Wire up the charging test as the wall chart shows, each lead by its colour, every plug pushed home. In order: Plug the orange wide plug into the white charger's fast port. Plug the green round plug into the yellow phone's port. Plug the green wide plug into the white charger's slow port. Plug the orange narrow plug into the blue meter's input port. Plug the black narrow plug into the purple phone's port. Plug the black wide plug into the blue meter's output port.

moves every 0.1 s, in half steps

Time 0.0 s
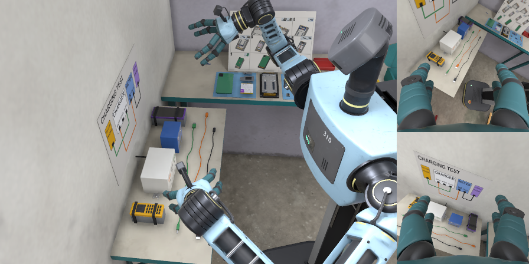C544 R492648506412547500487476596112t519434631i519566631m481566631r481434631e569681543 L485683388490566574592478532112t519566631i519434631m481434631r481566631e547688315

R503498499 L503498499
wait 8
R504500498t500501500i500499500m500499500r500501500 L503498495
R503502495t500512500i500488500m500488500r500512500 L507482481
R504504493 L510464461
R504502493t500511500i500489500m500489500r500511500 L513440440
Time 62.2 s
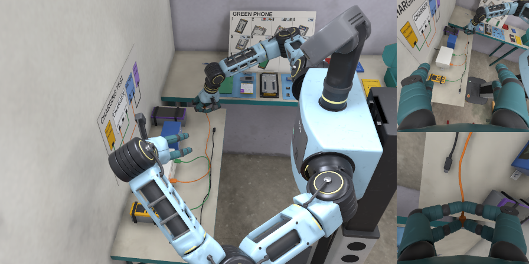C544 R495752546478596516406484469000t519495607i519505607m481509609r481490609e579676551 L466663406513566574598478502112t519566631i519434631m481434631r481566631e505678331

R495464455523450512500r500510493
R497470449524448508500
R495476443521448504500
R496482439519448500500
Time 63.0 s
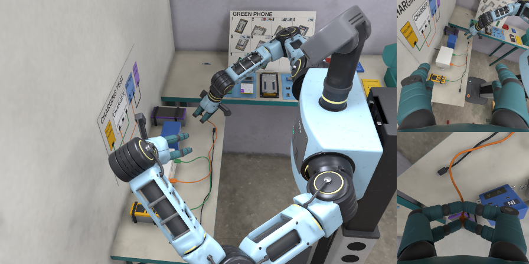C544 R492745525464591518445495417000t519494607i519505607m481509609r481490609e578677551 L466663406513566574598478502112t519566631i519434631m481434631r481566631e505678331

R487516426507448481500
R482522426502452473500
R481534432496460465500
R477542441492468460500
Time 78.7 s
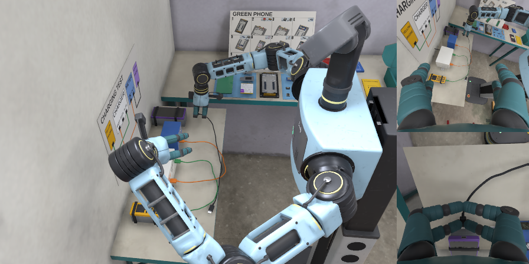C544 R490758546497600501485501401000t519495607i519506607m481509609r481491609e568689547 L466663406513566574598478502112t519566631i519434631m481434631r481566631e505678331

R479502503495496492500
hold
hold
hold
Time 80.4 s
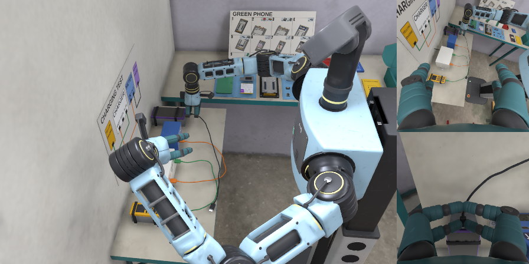C544 R482758547500600500486500401000t519495607i519506607m481509610r481491609e559694542 L466663406513566574598478502112t519566631i519434631m481434631r481566631e505678331

R496498500t500506496i500491493m500488490r500512490
R493498500t500510492i500485487m500482483r500518483
R490498501t500512489i500482482m500479478r500521478
R487498502
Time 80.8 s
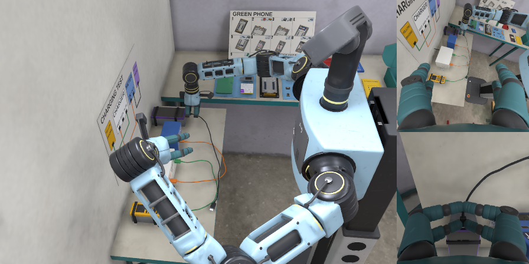C544 R482758547500600500487500401000t519495607i519505607m481509610r481491609e558694542 L467663406513566574598478502112t519566631i519434631m481434631r481566631e505678331

R485500502t500512489m500478477
R483500501
hold
R490498501
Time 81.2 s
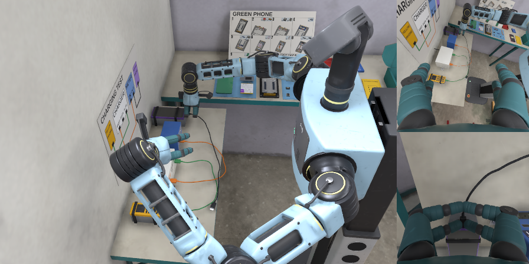C544 R481758547500600500487500401000t519495607i519505607m481509610r481491609e556694541 L467663406513566574598478502112t519566631i519434631m481434631r481566631e505678331

hold
hold
R494500501
R497500501
R502500501
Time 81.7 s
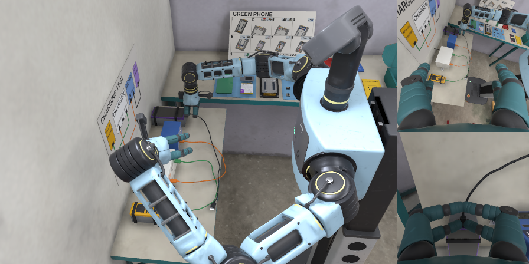C544 R481758547500600500487500401000t519495607i519505607m481509610r481491609e557694541 L467663406513566574598478502112t519566631i519434631m481434631r481566631e505678331

R506498499
hold
hold
hold
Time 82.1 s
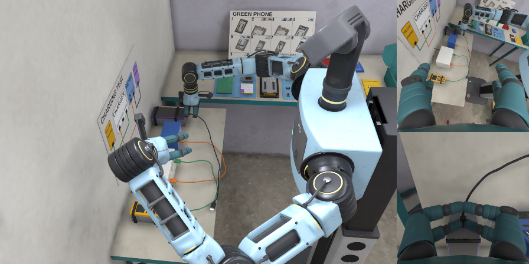C544 R481758547499600500487500401000t519495607i519505607m481509610r481491609e558694542 L466663406513566574598478502112t519566631i519434631m481434631r481566631e505678331

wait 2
Rm500479478
Rt500506494i500489489m500485485r500515485
Rt500494500i500503498m500498495r500501495
Rt500486502i500514502m500509499r500490499
Rt500486502i500515503m500512500r500488500
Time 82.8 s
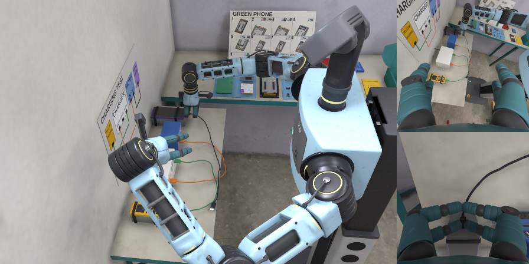C544 R481759547500600500487500401001t519490607i519507606m481510608r481490607e558694542 L466663406513566574598478502112t519566631i519434631m481434631r481566631e505678331

Rm500512501r500488502
Rm500506501r500494501
hold
R502496497
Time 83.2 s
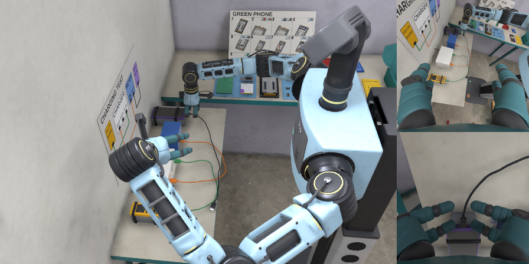C544 R481758547500600500486500401023t519480609i519519609m481520609r481480609e558694542 L466663406513566574598478502112t519566631i519434631m481434631r481566631e505678331

R514478485502496504500
R528460466505490510500
R540454431510478522500
R548460396513468532500
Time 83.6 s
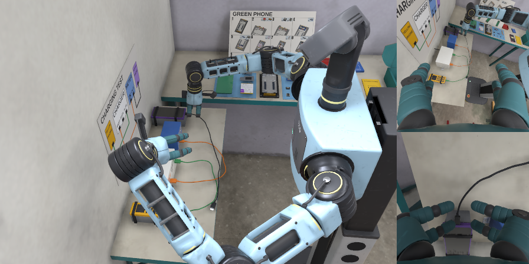C544 R485753542494600503492503400023t519480609i519520609m481521609r481480609e565690545 L466663406513566574598478502112t519566631i519434631m481434631r481566631e505678331

R548472370516460536500
R544484356516456536500
R536492351513454529500
R529494351511452523500
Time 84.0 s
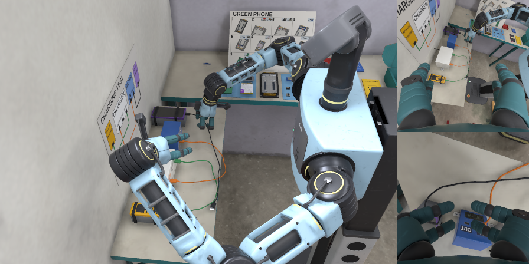C544 R491750519472595509515514402024t519480609i519520609m481521609r481480609e574685549 L466663406513566574598478502112t519566631i519434631m481434631r481566631e505678331

R522496351507452516500
R518496353504452512500
R512498355501452506500e456564465
R509500355500452504500e447566456
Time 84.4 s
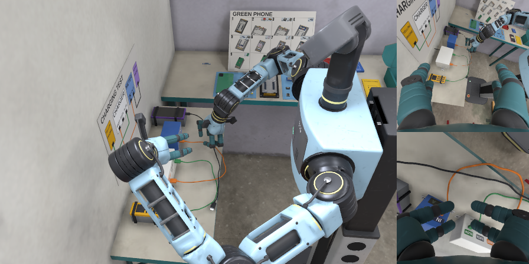C544 R494749494462592504541520411024t519480609i519520609m481521609r481480609e570694545 L466663406513566574598478502112t519566631i519434631m481434631r481566631e505678331

R508504354499454502500e441568447
R509512355499454502500
R511518356499454502500
R513524357499454502500
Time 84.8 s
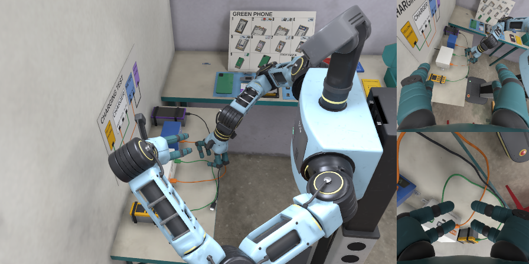C544 R495751468462592493564521426024t519480609i519520609m481521609r481480609e560706535 L466663406513566574598478502112t519566631i519434631m481434631r481566631e505677331

R512528359498454503500
R514532363496456502500
R513534376498460503500
R512532392498466503500
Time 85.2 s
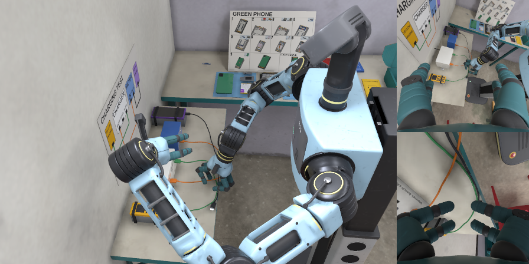C544 R497757444464592483581521445024t519480609i519520609m481521609r481480609e551714521 L466663406513566574598478502112t519566631i519434631m481434631r481566631e505677331

R511526417498472503500
R509518440498480503500
R507510466496488502500
hold
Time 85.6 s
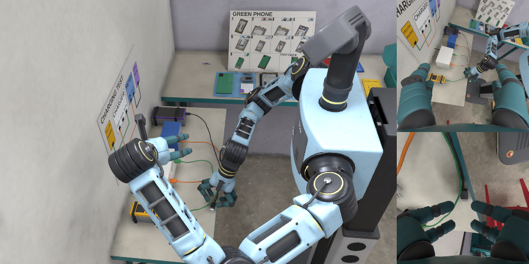C544 R498761431465591477587523457024t519480609i519520609m481521609r481480609e547717514 L466663405513566574598478502112t519566631i519434631m481434631r481566631e505677331

hold
hold
R502500501
R502500501
hold
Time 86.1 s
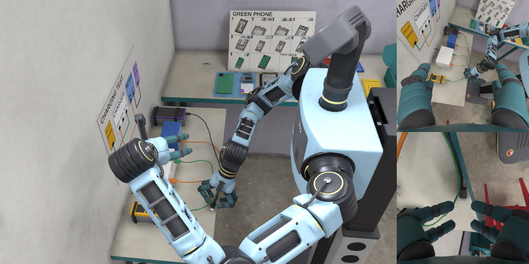C544 R498761431465591476587522457024t519480609i519520609m481521609r481480609e548717514 L466663405513566574598478502112t519566631i519434631m481434631r481566631e505678331

R501500503
hold
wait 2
R499502494507500493500
R495504485512500484500
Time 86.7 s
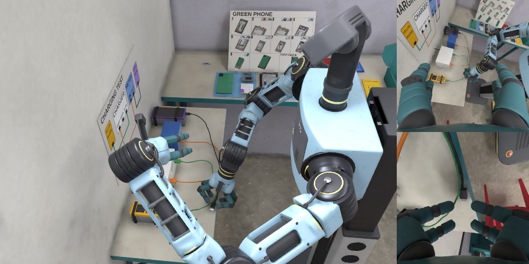C544 R498761431467592478588521457024t519480609i519520609m481521609r481480609e547717514 L466663406513566574598478502112t519566631i519434631m481434631r481566631e505678331

R490504475519498474500
R487506468522498469500
R484508464524498465500
R485512463525496466500
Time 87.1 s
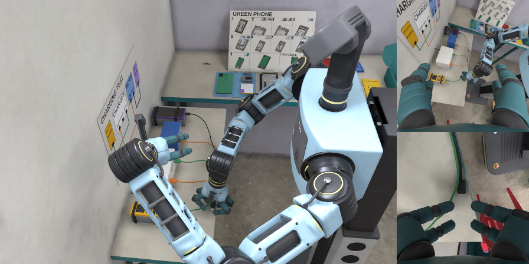C544 R495763425485598490591509460024t519480609i519520609m481521609r481480609e538717502 L466663405513566574598478502112t519566631i519434631m481434631r481566631e505677331

R488518467522496469500
R492524471517498476500
R494528482511500486500
R498528492506500494500
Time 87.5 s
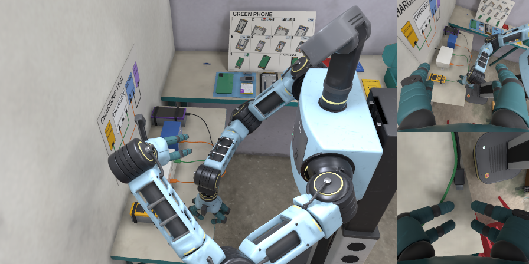C544 R494768421500600500592500462024t519480609i519520609m481521609r481480609e532714488 L466663405513566574598478502112t519566631i519434631m481434631r481566631e505677331

R500524500
R503516507
R505508515
R507502523
